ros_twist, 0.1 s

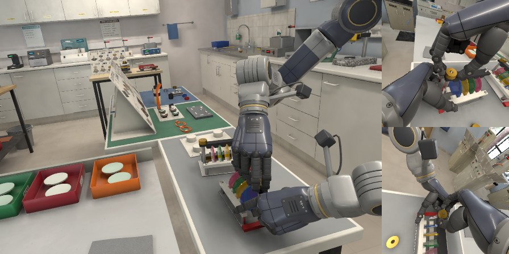R 476 -3 963, 0 0 -100, 46 89 0, 25, tips 15 26 124, 23 67 125, 6 67 125, -10 40 61, -21 40 55. L 475 -6 897, 1 -76 -64, -100 -1 -1, 61, tips 15 4 125, 16 -99 126, 6 -45 63, -11 -43 56, -22 -42 51. Base. Camera 712 428 1274, -21 -91 -35, -96 25 -8

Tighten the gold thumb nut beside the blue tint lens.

right_twist: {linear: {x: 0.000, y: 0.000, z: 0.000}, angular: {x: 0.02, y: -0.01, z: 1.78}}
right_gripper: {position: 0.026}
right_thumb: {thumb_x: 0.000, thumb_y: 0.000, thumb_z: 0.000}
right_index: {index_x: 0.000, index_y: 0.000, index_z: 0.000}
right_middle: {middle_x: 0.000, middle_y: 0.000, middle_z: 0.000}
right_ring: {ring_x: 0.000, ring_y: 0.000, ring_z: 0.000}
right_little: {little_x: 0.000, little_y: 0.000, little_z: 0.000}
left_twist: {linear: {x: 0.000, y: 0.000, z: 0.000}, angular: {x: 0.00, y: 0.00, z: 0.00}}
left_gripper: {position: 0.046}
left_thumb: {thumb_x: 0.000, thumb_y: 0.000, thumb_z: 0.000}
left_index: {index_x: 0.000, index_y: 0.000, index_z: 0.000}
left_middle: {middle_x: 0.000, middle_y: 0.000, middle_z: 0.000}
left_ring: {ring_x: 0.000, ring_y: 0.000, ring_z: 0.000}
left_little: {little_x: 0.000, little_y: 0.000, little_z: 0.000}
cmd_vel: {linear: {x: 0.000, y: 0.000}, angular: {z: 0.00}}
